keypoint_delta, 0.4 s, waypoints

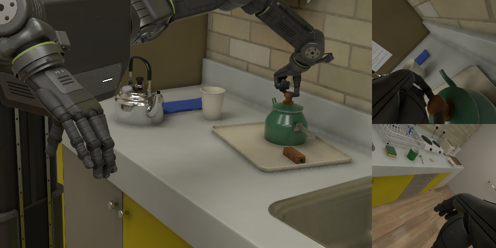R -127 289 726, 0 100 0, 84 0 -54, 81, tips 13 -10 103, 18 89 104, 3 90 105, -11 90 102, -24 88 86. L 327 484 1774, 0 100 0, 52 0 -85, 14, tips 14 -20 91, 15 -57 91, 6 -37 57, -8 -34 52, -17 -33 47. Base. Camera 626, 1 31 95, 100 -4 0

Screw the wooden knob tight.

R499500500501500500501500500 L500504498487501510516501493t501487495i502512494m500500497r499500497l500500497 B500500500
